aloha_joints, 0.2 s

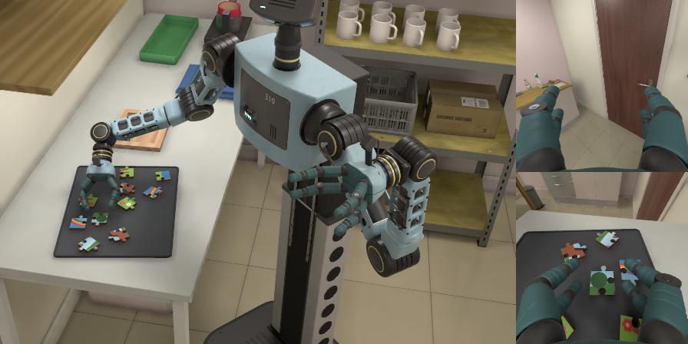R joints -8 32 18 69 92 -74 -9, 417 -379 57, 47 68 -57, 82 -58 -1, 60, tips 19 -38 131, 19 38 131, -19 38 131, -19 -38 131. L joints 3 45 73 132 -97 85 -100, 361 470 627, 99 -8 -7, -9 -99 -12, 112, tips 19 66 131, 19 -66 131, -19 -66 131, -19 66 131. Torso joints 832. Base. Camera 1016 1119 1381, -50 -62 -60, -80 60 4
[0.059, 0.780, 1.282, 2.303, -1.691, 1.491, -1.742, 1.00, 0.019, 0.066, 0.131, 0.019, -0.066, 0.131, -0.019, -0.066, 0.131, -0.019, 0.066, 0.131, -0.142, 0.552, 0.307, 1.206, 1.609, -1.293, -0.149, 0.53, 0.019, -0.038, 0.131, 0.019, 0.038, 0.131, -0.019, 0.038, 0.131, -0.019, -0.038, 0.131, 0.832, 0.000, 0.000, 0.000]

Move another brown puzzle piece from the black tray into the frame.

[0.059, 0.780, 1.282, 2.303, -1.691, 1.491, -1.742, 1.00, 0.019, 0.066, 0.131, 0.019, -0.066, 0.131, -0.019, -0.066, 0.131, -0.019, 0.066, 0.131, -0.120, 0.541, 0.296, 1.152, 1.605, -1.285, -0.197, 0.42, 0.019, -0.031, 0.130, 0.019, 0.028, 0.130, -0.019, 0.028, 0.130, -0.019, -0.028, 0.130, 0.831, 0.000, 0.000, 0.000]
